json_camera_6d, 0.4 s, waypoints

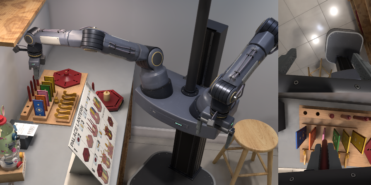R -507 -83 1799, -11 79 61, -9 -62 78, 12. L 281 175 1390, -5 78 62, -82 -39 43, 110. Base. Camera 1292, 5 -78 -62
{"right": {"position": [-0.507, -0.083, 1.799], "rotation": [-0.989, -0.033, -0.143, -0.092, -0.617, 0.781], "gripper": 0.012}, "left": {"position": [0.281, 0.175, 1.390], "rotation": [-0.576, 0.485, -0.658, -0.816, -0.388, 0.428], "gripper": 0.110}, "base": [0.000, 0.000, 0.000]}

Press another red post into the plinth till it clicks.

{"right": {"position": [-0.369, -0.091, 1.872], "rotation": [-0.990, -0.029, -0.140, -0.092, -0.619, 0.780], "gripper": 0.000}, "left": {"position": [0.281, 0.175, 1.390], "rotation": [-0.576, 0.484, -0.659, -0.816, -0.389, 0.428], "gripper": 0.110}, "base": [0.000, 0.000, 0.000]}
